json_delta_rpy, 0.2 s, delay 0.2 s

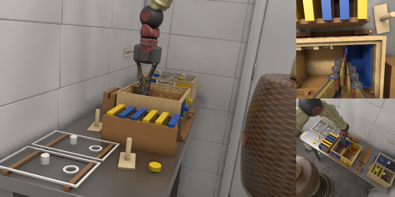R 537 -216 113, 0 0 -100, 100 -10 0, 2. Base. Camera 384 802 349, 13 -96 -24, -98 -15 11

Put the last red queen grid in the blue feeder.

{"arm": {"grip": 0.17}}
